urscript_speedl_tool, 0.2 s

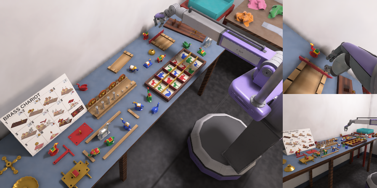R 198 1267 1553, 0 100 0, -77 0 64, 17, tips 14 31 122, 23 63 123, 6 64 123, -8 31 78, -18 32 70. Base. Camera 1405, 4 82 57, 100 -5 0

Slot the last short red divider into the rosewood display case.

speedl(in_tool([-0.001, 0.006, 0.114, 0.00, 0.00, 0.00]), a=5)
rq_move(208)
set_thumb([0.000, 0.000, 0.000])
set_index([0.000, 0.000, 0.000])
set_middle([0.000, 0.000, 0.000])
set_ring([0.000, 0.000, 0.000])
set_little([0.000, 0.000, 0.000])
set_base([0.000, 0.000, 0.00])
